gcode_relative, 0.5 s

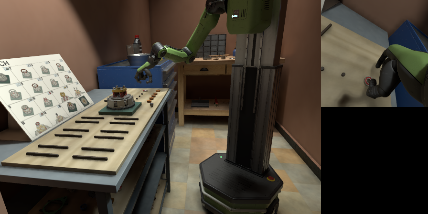R 431 -421 881, 0 -1 -100, 39 -92 0, 20, tips 17 23 107, 17 71 108, 6 43 74, -10 40 66. Base. Camera 1144 554 1121, -62 -72 -31, -75 66 -5

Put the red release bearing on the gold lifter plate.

G91 G1 X-5.7 Y-3.3 Z-13.4 A0.1 B-0.2 C-0.5 S20.1
